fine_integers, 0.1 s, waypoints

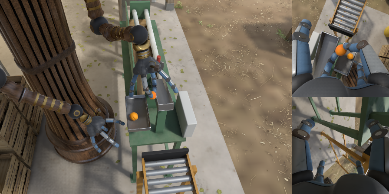R 515 -96 -13, 59 28 -75, 80 -34 50, 195, tips 0 -110 179, 109 0 179, 0 109 179, -109 0 179. L 684 75 392, 49 -22 -84, 27 -88 38, 32, tips 0 26 178, 118 0 177, 0 -26 178, -116 0 177. Camera 1063 -503 1221, -36 50 -78, 79 62 3
51547,-9564,-1251,22269,17137,10303,19540,0,-10964,17890,10940,2,17898,1,10946,17896,-10942,2,17897,68412,7513,39160,26961,5192,6554,3230,0,2567,17809,11782,0,17662,-1,-2623,17757,-11568,-1,17744

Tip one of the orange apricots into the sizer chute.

51539,-9597,-1220,22273,17135,10299,19540,0,-10955,17894,10935,1,17901,1,10935,17900,-10935,3,17900,70496,12956,37160,26623,6727,7372,1795,0,1998,17541,11747,-1,17678,1,-1767,17343,-11558,-1,17751
